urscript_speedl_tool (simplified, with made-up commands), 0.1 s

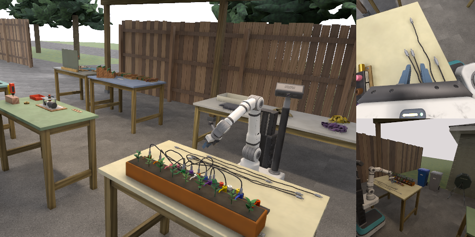R 229 691 1670, -37 80 47, 79 1 61, 25. Base. Camera 816, 2 29 96, 100 -6 0

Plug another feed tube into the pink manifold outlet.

speedl(in_tool([-0.031, 0.000, 0.127, 0.30, 0.41, -0.34]), a=5)
rq_move(198)
set_base([0.000, 0.000, 0.00])
